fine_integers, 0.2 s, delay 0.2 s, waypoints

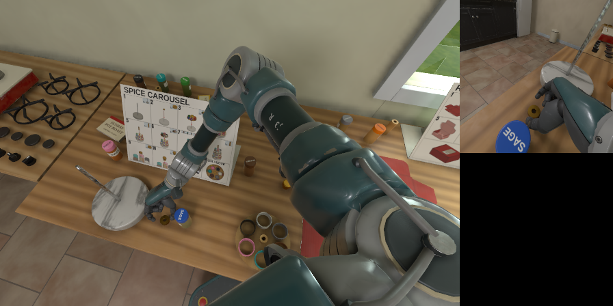R 394 66 37, -43 19 -88, 40 91 1, 29, tips 15 16 124, 15 78 125, 6 43 74, -10 40 66, -22 39 60. Base. Head -29 57. Camera 115 -36 742, 47 -26 -84, -48 -88 0
39370,6568,3666,-5487,-26055,-1441,2921,1500,1633,12417,1475,7757,12514,580,4350,7447,-971,4036,6618,-2155,3914,5989,0,0,0,-4997,10008

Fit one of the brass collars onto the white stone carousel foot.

39646,6394,2162,-5487,-26056,-1436,2869,1517,1684,12422,1457,7761,12513,675,4354,7413,-978,4057,6621,-2133,3869,5997,-14,-8,-2,-4990,10005
